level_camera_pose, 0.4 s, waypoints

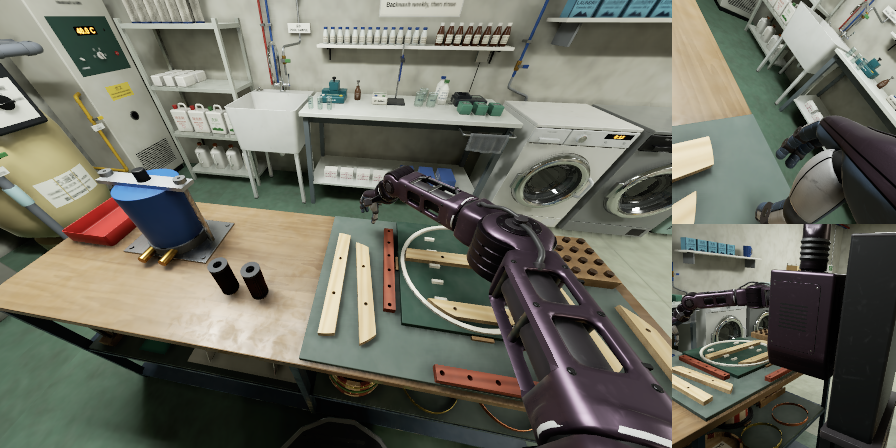R 105 465 542, -1 100 0, -35 0 94, 44, tips 12 11 104, 20 68 106, 5 67 105, -8 34 56, -18 33 50. Base. Head 6 43. Camera 582, 0 68 73, 100 0 0
R526616386499600500465500594044t500500500i500500500m500500500r500500500l500500500 B500500500 E500500

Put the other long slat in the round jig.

Rt501499500r500500499 B501487585
